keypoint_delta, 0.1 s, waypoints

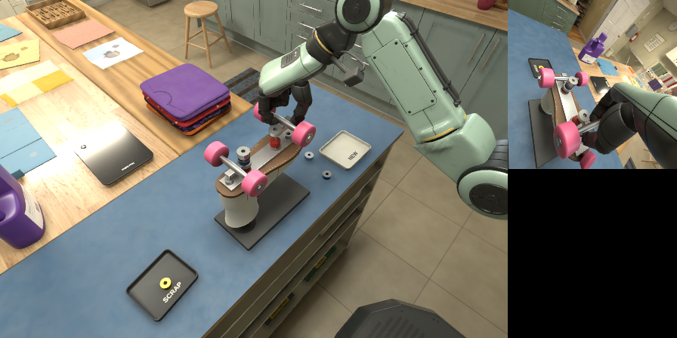R 48 439 506, 5 100 8, -99 4 12, 13, tips 20 33 148, 21 76 150, 8 54 76, -13 51 67. Camera 704, -2 76 64, 100 3 0

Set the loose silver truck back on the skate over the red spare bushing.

R500507498487501505512499502t502516496i502484495m500500500r500500500
